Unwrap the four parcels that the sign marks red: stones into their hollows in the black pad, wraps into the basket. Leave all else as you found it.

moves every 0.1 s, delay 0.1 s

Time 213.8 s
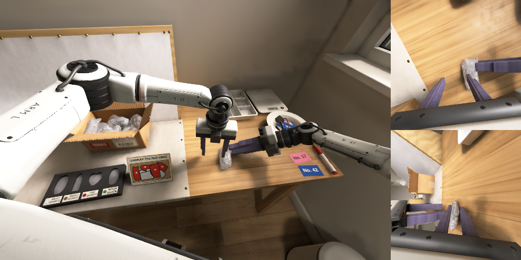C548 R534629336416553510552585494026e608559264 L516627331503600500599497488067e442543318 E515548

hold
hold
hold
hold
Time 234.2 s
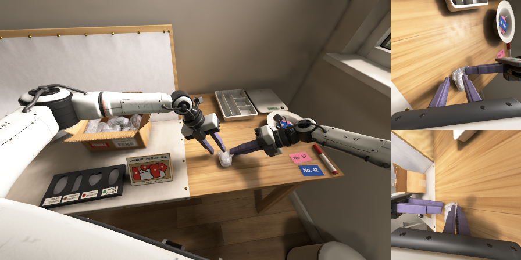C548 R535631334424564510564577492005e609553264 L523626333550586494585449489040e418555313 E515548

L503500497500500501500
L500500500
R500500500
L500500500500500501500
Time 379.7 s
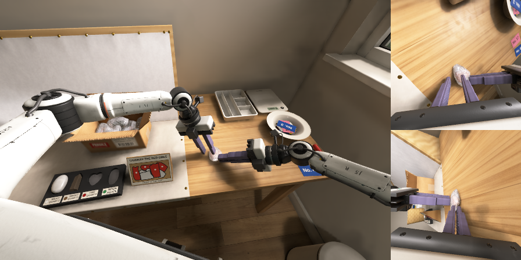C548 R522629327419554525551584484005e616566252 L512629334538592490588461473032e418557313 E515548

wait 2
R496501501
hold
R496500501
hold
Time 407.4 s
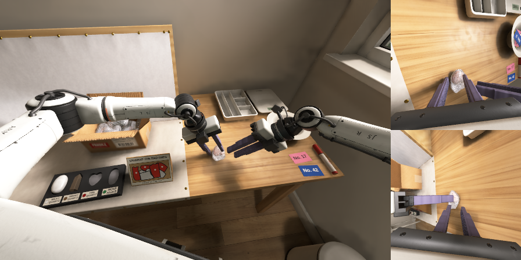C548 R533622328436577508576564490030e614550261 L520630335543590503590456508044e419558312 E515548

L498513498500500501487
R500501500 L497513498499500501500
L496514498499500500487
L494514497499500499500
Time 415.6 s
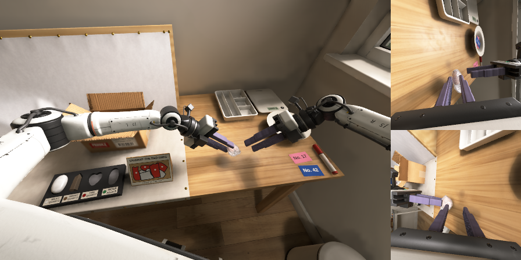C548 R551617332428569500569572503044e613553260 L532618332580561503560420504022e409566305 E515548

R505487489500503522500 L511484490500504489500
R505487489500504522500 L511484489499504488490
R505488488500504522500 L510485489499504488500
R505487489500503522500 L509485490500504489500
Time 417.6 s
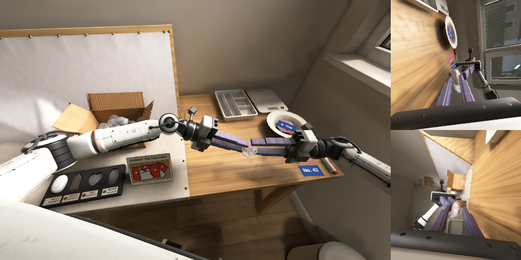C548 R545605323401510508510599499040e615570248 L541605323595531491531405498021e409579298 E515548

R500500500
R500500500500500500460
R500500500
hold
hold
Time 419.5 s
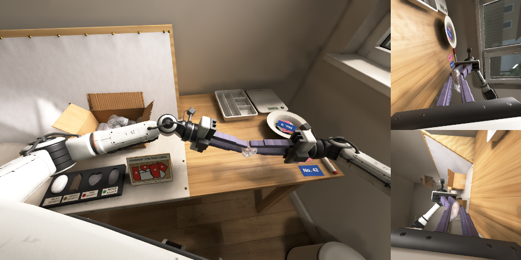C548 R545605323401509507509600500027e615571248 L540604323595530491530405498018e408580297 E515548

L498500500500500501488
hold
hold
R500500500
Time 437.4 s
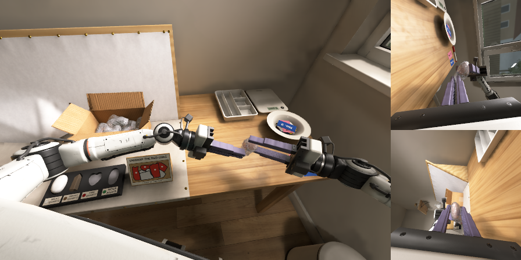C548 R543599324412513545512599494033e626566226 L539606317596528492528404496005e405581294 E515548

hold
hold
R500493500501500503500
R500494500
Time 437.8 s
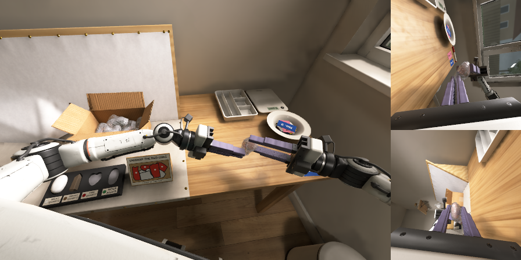C548 R543599324412513545512599494032e627565226 L539606317596527492527404496005e405581294 E515548

hold
hold
R500493501501500503492 L497513498
R500491501 L497514499
R500490500500500502500
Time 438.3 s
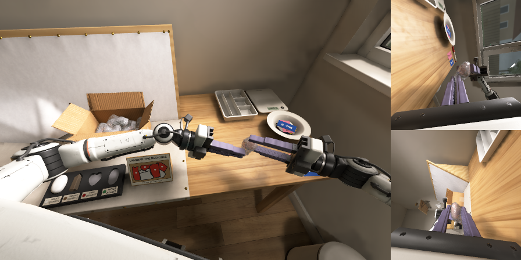C548 R542598324412512545511599495033e627566226 L539606317596527492527404496005e405581294 E515548

R500488500
R500488500501500503504 L496516498
R501488500 L496518499
R501489501 L496519499
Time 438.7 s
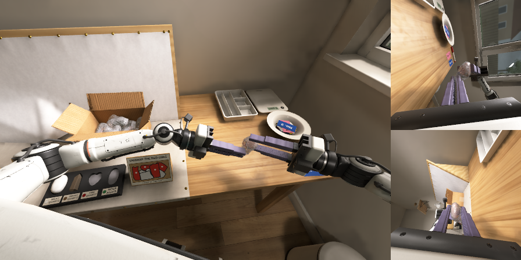C548 R542597323412514545513599495031e627564226 L539605317596526492526403495005e405581294 E515548

hold
R500490501
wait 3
R501488501501500504490 L496520499
R501486501
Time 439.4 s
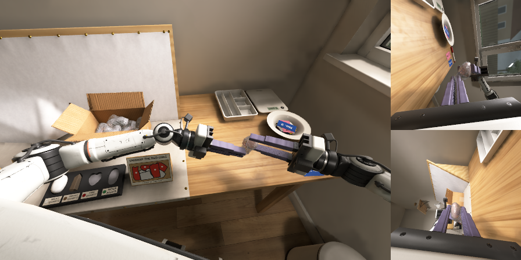C548 R542597324412514545513599495032e627564226 L539605317596525492525403495005e405582294 E515548

R500485501 L495521499
R500484501 L495522499
R500483501 L495523500
R500483501 L495524500
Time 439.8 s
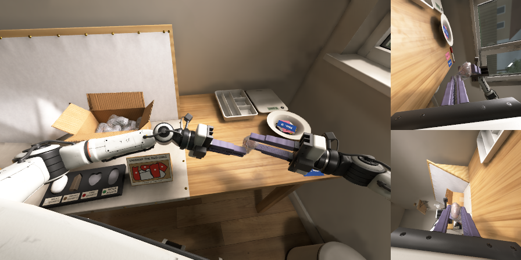C548 R543595324412515545514599495031e628563226 L539604318597525492524403495005e405582293 E515548

R500484501
hold
hold
R500485500 L494525501
L494525503
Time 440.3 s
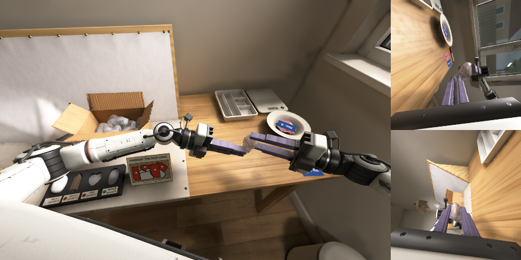C548 R543595324412515546514599495031e628563226 L539604318597524492524403495005e405582293 E515548

R501485499 L493525505
L493525506
R501486498 L493525507
L492524508
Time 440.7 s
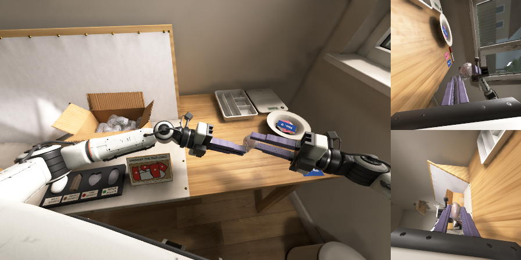C548 R543595324413515546514599495031e628563225 L539604318597524491523403495005e406583293 E515548

R500486498500498506500
hold
hold
R501487496 L493525507
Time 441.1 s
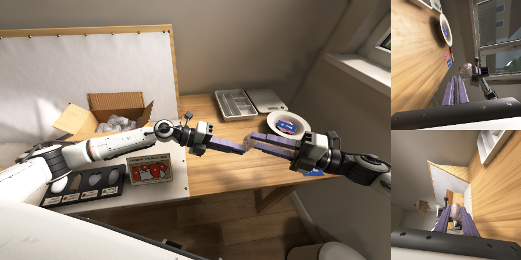C548 R543594324413515546514599494031e628563225 L539603319597524490523403495005e406583294 E515548

L492524509
R500488495 L492524510
R500488495 L492524511
R501488494 L492523512
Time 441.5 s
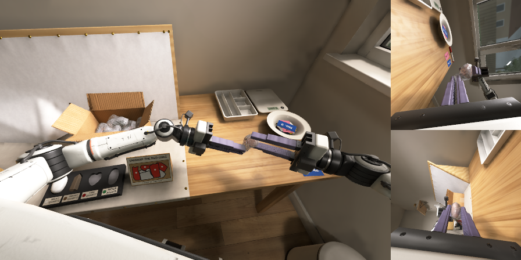C548 R543594323413515547514599494031e628563225 L539604319596524489524403495005e406583294 E515548

L492522513
R500489493 L491522513
R500489494 L492521510
L493521510
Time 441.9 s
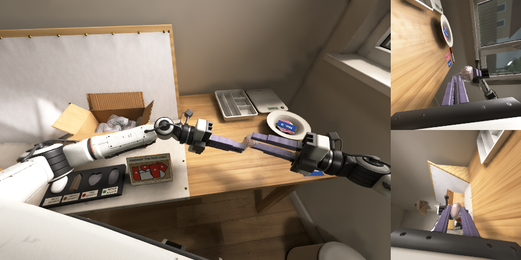C548 R543594323413515546513599494030e628562224 L538604321596525489524403495005e407582294 E515548

R501490496
hold
hold
R501493497502498504505 L494518506
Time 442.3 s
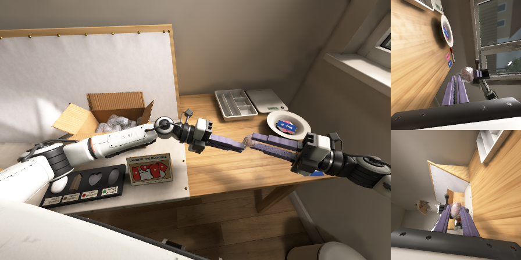C548 R543594322412514546513599494030e628562224 L538604321596525489524403495005e407582294 E515548

R501496497 L494516503
R501499497 L495513501
R501502498 L496509499
R501506499 L498506497
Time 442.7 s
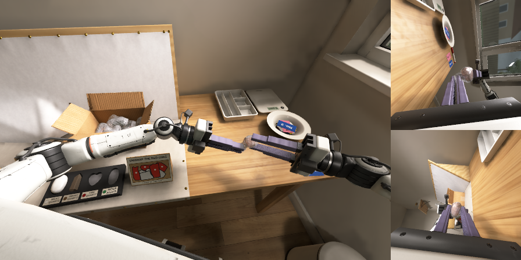C548 R543595322412513545512599495030e628563224 L538604321596527490526404496005e406581295 E515548

R502509500 L499502495
R502511500 L500499493
R501512501 L502496492
R500512501 L503493493
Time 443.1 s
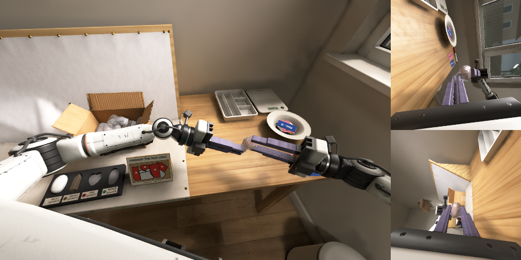C548 R544597322411510544509599496029e627566225 L538604319595530492530405497004e404578296 E515548

R500512501499501499517 L503492493
R499511500
L503495498
hold
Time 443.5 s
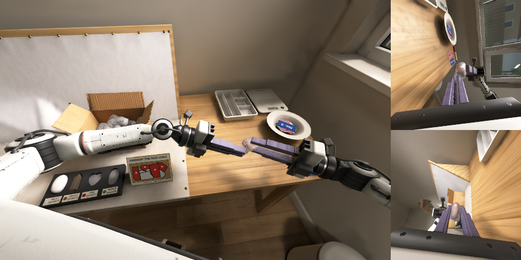C548 R544599322411509545509600496028e626567225 L538603317595531492531405498004e403576297 E515548

hold
hold
R502502499
R506501497499500499500
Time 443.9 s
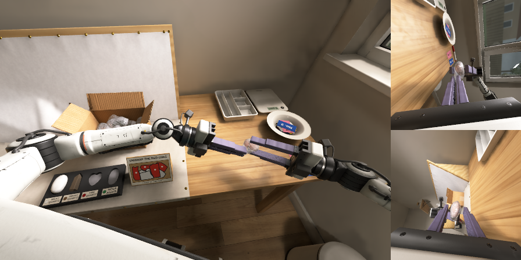C548 R543600322411510545509599495046e626567225 L539602316595531492531405497004e404576297 E515548

R510500495499499498500
R513500494499499498500
R515500493499499497480
R515499491498498497500
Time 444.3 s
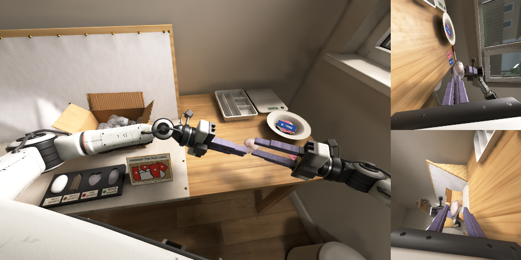C548 R547600320411513544512599494046e627565223 L539602316595531492530405497004e404576297 E515548

R513498490498497496500
R507499490496496494500
R501500490493495492500
R497499491492494490500
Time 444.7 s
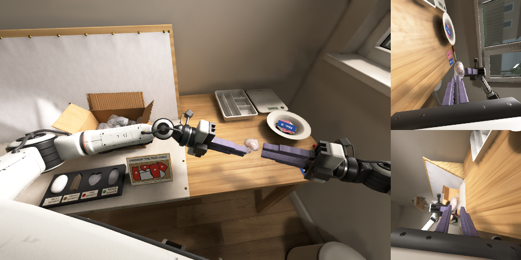C548 R553600316411521540519598491026e630560221 L539602316595531492531405497004e404576297 E515548

R496499491492494490500
R497499491493495491500
R497499492495496493500
R498499496497497496500
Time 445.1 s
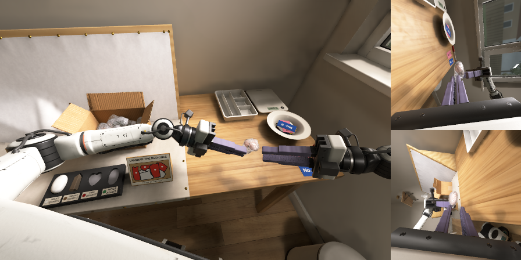C548 R551600312412538529534592482026e631554223 L539602316595531492531405497004e404576297 E515548

hold
R500500500
hold
hold
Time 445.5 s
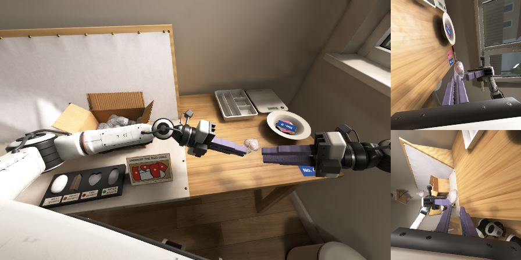C548 R551599311413542526538591481026e631553224 L539602316595531492531405497004e404576297 E515548

hold
R506497498500500500504 L501509505500499503500
R513494497500500500508 L503518509500497506500e506490510
R517497503499500496500 L505524512500496509500e509487513
R517503510499500492500 L504528514501495510500e512488513
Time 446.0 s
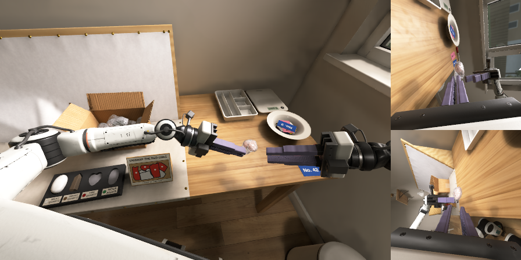C548 R555598311413542526538590480027e631552223 L539607319593536494536407498004e405574299 E515548

R513509515498500489500 L504530515501494510500
R512513519498500487500e497492521 L504530514500495511500
R511513521498500486500 L503528514500495511500
R511513521498500485500 L502527513501495509500
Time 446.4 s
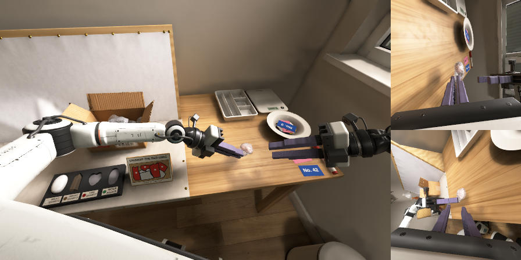C548 R561602318422557524553582478034e631549229 L541620325586550501550414501004e411570305 E515548

R508514519498500485500 L501521508501497506500
R505515518498500486500 L501516504500499503500
R500517516497500486500 L500512502
R495518515496500487500 L500509501500500501500
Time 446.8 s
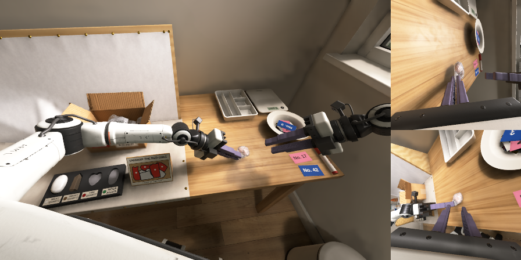C548 R564609326436574522570567476034e628546239 L542629328582557504556418503004e416571306 E515548

R490518512496500488500 L500505500
R487518509496500488500
R487516507497500490500
R489513505498501492500
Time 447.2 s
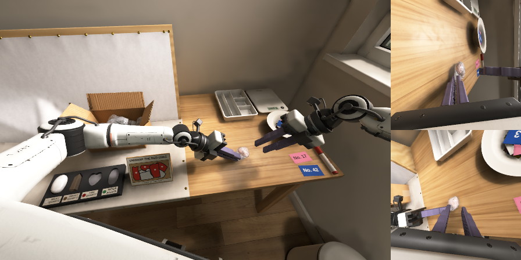C548 R559617331451585516581552473034e622544251 L542631328582557504557418503004e417572306 E515548

R494507503
R498502501500500499500
hold
hold
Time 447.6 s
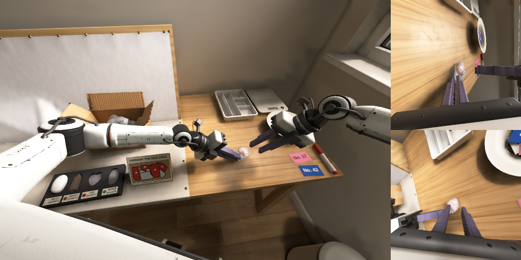C548 R557619332456588516583547471034e619544256 L542631328582557504557418503004e417572306 E515548

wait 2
L499500501
R500500499
L500500501
hold
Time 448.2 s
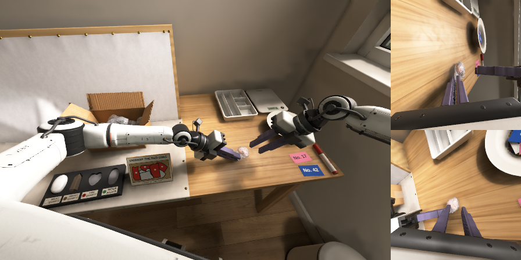C548 R557619332455588516583547471034e619544255 L542631329582557504557418503004e417572306 E515548

hold
hold
R496504500500505501497
R492508499501510502500
R490512499501514502500
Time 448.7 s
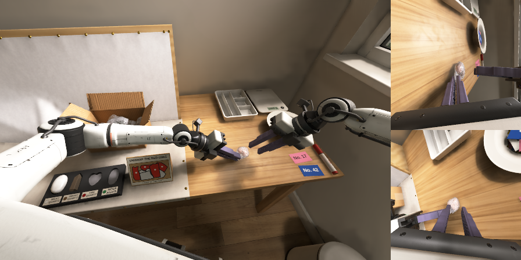C548 R556621332455588518581548467034e619544255 L542631329582557504557418503004e417572306 E515548

R489513499501515503500
R489514499502515503500
R491514499502513503500
R494512499501507502500
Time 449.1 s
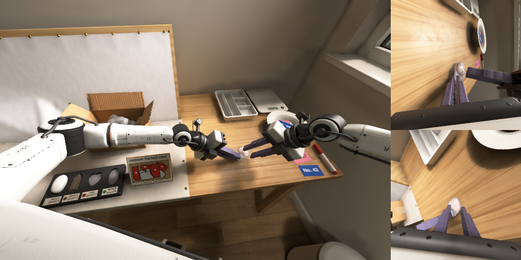C548 R551626332457585530570552452031e620545253 L542631329582557504557418503004e417572306 E515548

R498511500
R499510500
R500511499
R502511498499500499490
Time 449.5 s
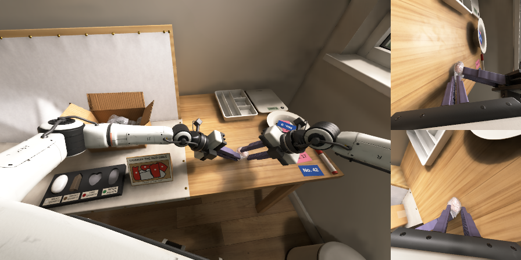C548 R550629332457584533567554450032e621547253 L542631329582557504557418503004e417572306 E515548

R502510498498500499490
R502510498497500499490
hold
R502511498497500498490
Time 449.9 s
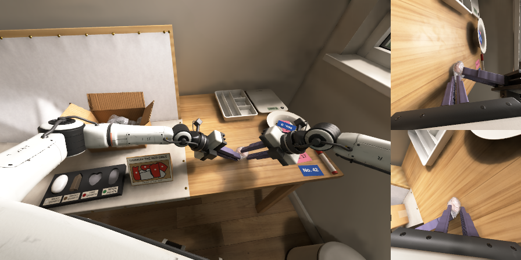C548 R550629332456583534567555450027e621548252 L542631329582557505557418503004e417572306 E515548

R502511498498500498490
R502511498498500498490
hold
R501511497497500498490
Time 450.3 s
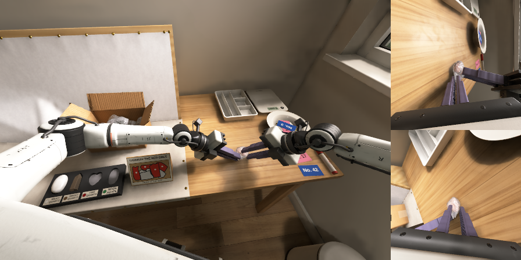C548 R550629332456583534567556451023e621548252 L542631329582557505557418503004e417572307 E515548

R502511497497500498490 L501499501
R503509496497500498491 L502499502
R504509495497500499492 L503500502
R503508496498500499495 L503500502
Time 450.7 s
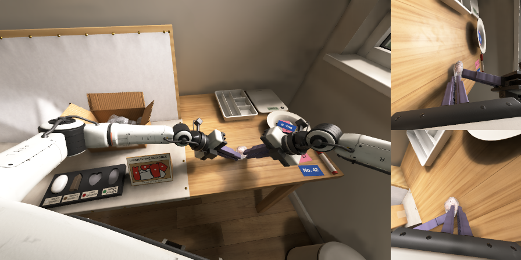C548 R551630332457584534567555450008e621548252 L542630329582557504557418503004e417572307 E515548

R504507496 L503499503
R504507495 L503499503
hold
R501506497
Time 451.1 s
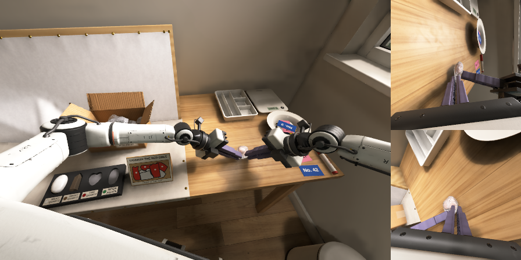C548 R552630331457584534567554450001e622548250 L543630330582557504557418503004e418572307 E515548

hold
hold
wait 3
R501499497498499499520 L499501499
R502492497498499499540e501492500 L498502498
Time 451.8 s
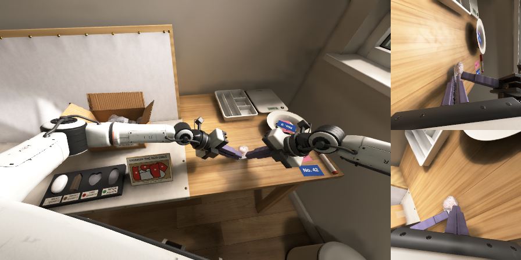C548 R552630330457584534567554450000e622548250 L543630330582557504557418503004e418572307 E515548

R502486498498498498540e501488501 L497502498
R502484498497497496540 L496502498
R502490498495493493540
R502495499494490490526
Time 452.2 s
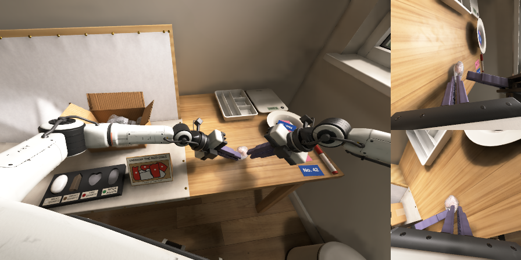C548 R553625329459586530570550450020e622543251 L542630329582557504557418503004e417572306 E515548

R502497499493489488500 L500500500
R502498498493489488500
R503498498494490490500
R502498499495492492500
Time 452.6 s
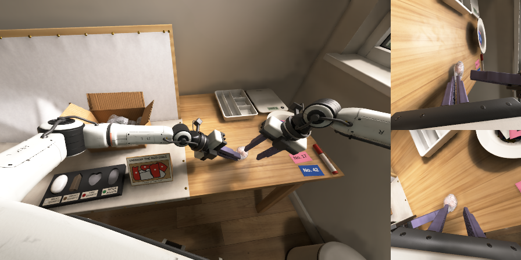C548 R554623328471594515585533458046e616539259 L542630329582557504557418503004e417572306 E515548

R501499500498496495500
hold
hold
R500499500500500500500
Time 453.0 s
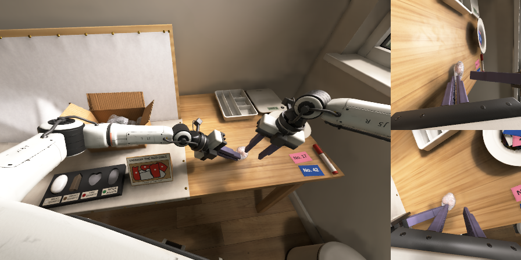C548 R555623328478597509590524463046e613537263 L542630329582557504557418503004e417572306 E515548

hold
R500500500500499500500
R500503501502495500500
R499505503504490499500
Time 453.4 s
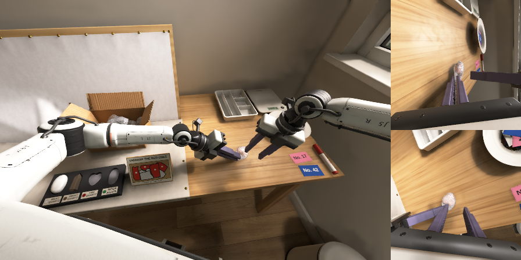C548 R555622328478597509590524464046e613537263 L542630329582557504557418503004e417572306 E515548

R499506504505486499500
R499506505506484499500
R499507504507483498500
R499507504507485498500
